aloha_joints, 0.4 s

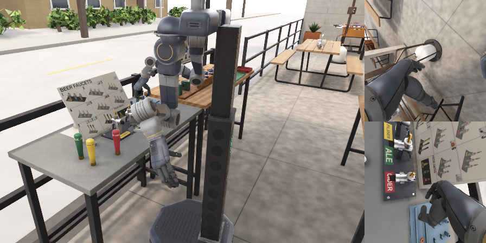R joints 74 33 -84 103 36 -85 -22, 414 -247 110, -18 -26 -95, 75 58 -31, 11, tips 18 28 106, 18 65 107, 6 43 74, -10 40 66, -21 39 59. L joints -3 3 94 114 -33 -99 -28, -28 462 138, -58 -43 -69, 5 -87 50, 96, tips 15 12 123, 21 -106 124, 4 -106 125, -13 -107 122, -28 -104 102. Torso joints 736. Base. Camera -269 1202 682, 26 -87 -42, -96 -30 3
[-0.051, 0.044, 1.632, 1.989, -0.568, -1.735, -0.495, 1.00, 0.015, 0.012, 0.123, 0.021, -0.106, 0.124, 0.004, -0.106, 0.125, -0.013, -0.107, 0.122, -0.028, -0.104, 0.102, 1.288, 0.574, -1.460, 1.798, 0.631, -1.479, -0.386, 0.11, 0.018, 0.028, 0.106, 0.018, 0.065, 0.107, 0.006, 0.043, 0.074, -0.010, 0.040, 0.066, -0.021, 0.039, 0.059, 0.736, 0.000, 0.000, 0.000]

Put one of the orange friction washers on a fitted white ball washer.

[-0.051, 0.044, 1.632, 1.990, -0.568, -1.735, -0.495, 1.00, 0.015, 0.012, 0.123, 0.021, -0.106, 0.124, 0.004, -0.106, 0.125, -0.013, -0.107, 0.122, -0.028, -0.104, 0.102, 1.385, 0.637, -1.423, 1.601, 0.936, -1.375, -0.873, 0.11, 0.018, 0.028, 0.106, 0.018, 0.065, 0.107, 0.006, 0.043, 0.074, -0.010, 0.040, 0.065, -0.021, 0.039, 0.059, 0.736, 0.000, 0.000, 0.000]
